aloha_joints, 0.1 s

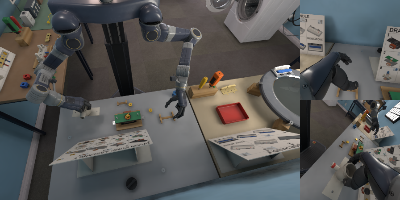R joints 80 53 -75 105 92 -98 -66, 356 -254 130, 0 0 -100, 3 100 0, 47, tips 15 15 124, 25 78 125, 6 78 125, -10 42 56, -22 41 51. L joints 89 71 -102 113 57 -36 68, 487 256 152, 23 -59 -78, -93 -37 0, 66, tips 15 -6 124, 24 -87 125, 6 -87 125, -10 -40 66, -21 -39 60. Torso joints 584. Base. Camera 790 44 863, -49 13 -86, 21 98 3
[1.548, 1.247, -1.773, 1.968, 0.997, -0.631, 1.189, 0.69, 0.015, -0.006, 0.124, 0.024, -0.087, 0.125, 0.006, -0.087, 0.125, -0.010, -0.040, 0.066, -0.021, -0.039, 0.060, 1.400, 0.929, -1.308, 1.834, 1.600, -1.709, -1.144, 0.49, 0.015, 0.015, 0.124, 0.025, 0.078, 0.125, 0.006, 0.078, 0.125, -0.010, 0.042, 0.056, -0.022, 0.041, 0.051, 0.584, 0.000, 0.000, 0.000]

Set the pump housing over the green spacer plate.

[1.549, 1.246, -1.775, 1.968, 0.997, -0.629, 1.188, 0.69, 0.015, -0.006, 0.124, 0.024, -0.087, 0.125, 0.006, -0.087, 0.125, -0.010, -0.040, 0.066, -0.021, -0.039, 0.060, 1.218, 1.000, -1.246, 1.870, 1.642, -1.662, -0.965, 0.34, 0.017, 0.044, 0.117, 0.023, 0.062, 0.122, 0.006, 0.062, 0.121, -0.011, 0.043, 0.056, -0.021, 0.041, 0.051, 0.584, 0.000, 0.000, 0.000]
